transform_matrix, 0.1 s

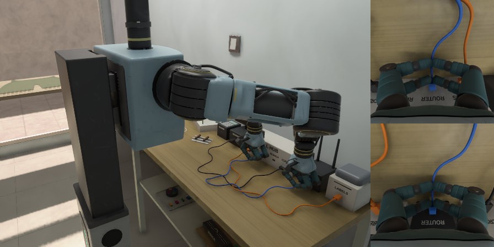R 536 -198 21, 6 0 -100, 1 100 0, 0, tips 19 -6 110, 19 8 110, -19 9 109, -19 -9 109. L 533 30 22, 7 1 -100, 4 100 2, 0, tips 19 6 109, 19 -8 109, -19 -9 109, -19 8 109. Base. Camera -225 -715 602, 46 80 -37, 86 -51 -2
right matrix: -0.998 0.006 0.065 0.536 0.006 1.000 0.001 -0.198 -0.065 0.001 -0.998 0.021; gripper: 0.000; thumb: 0.019 -0.006 0.110; index: 0.019 0.008 0.110; middle: -0.019 0.009 0.109; ring: -0.019 -0.009 0.109
left matrix: -0.997 0.042 0.068 0.533 0.043 0.999 0.014 0.030 -0.067 0.017 -0.998 0.022; gripper: 0.000; thumb: 0.019 0.006 0.109; index: 0.019 -0.008 0.109; middle: -0.019 -0.009 0.109; ring: -0.019 0.008 0.109
base: 0.000 0.000 0.000

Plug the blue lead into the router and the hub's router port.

right matrix: -0.998 0.006 0.063 0.536 0.006 1.000 0.000 -0.199 -0.063 0.001 -0.998 0.021; gripper: 0.017; thumb: 0.019 -0.018 0.109; index: 0.019 0.018 0.109; middle: -0.019 0.018 0.109; ring: -0.019 -0.018 0.109
left matrix: -0.997 0.041 0.066 0.533 0.042 0.999 0.014 0.031 -0.065 0.017 -0.998 0.022; gripper: 0.017; thumb: 0.019 0.018 0.109; index: 0.019 -0.018 0.109; middle: -0.019 -0.018 0.109; ring: -0.019 0.018 0.109
